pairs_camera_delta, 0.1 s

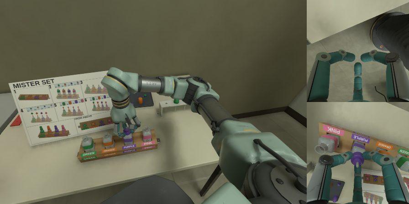R -113 121 569, 0 77 64, -100 -2 2, 25, tips 0 -21 146, 17 10 146, -18 10 146. L -440 228 299, -1 77 64, 94 -22 27, 15, tips 0 16 132, 14 -8 132, -14 -8 132. Base. Camera 574, 0 -77 -64

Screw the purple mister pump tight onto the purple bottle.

R: position x=+1 y=+0 z=+1 rotation rx=+0.0 ry=-2.6 rz=-2.3 grip=-14 thumb thumb_x=+0 thumb_y=+5 thumb_z=-2 index index_x=-6 index_y=-2 index_z=-2 middle middle_x=+7 middle_y=-4 middle_z=-2 | L: position x=+0 y=+0 z=+0 grip=+1 thumb thumb_x=+0 thumb_y=+0 thumb_z=+0 index index_x=+0 index_y=+0 index_z=+0 middle middle_x=+0 middle_y=+0 middle_z=+0 | base forward=+0 left=+0 turn_left=+0.0
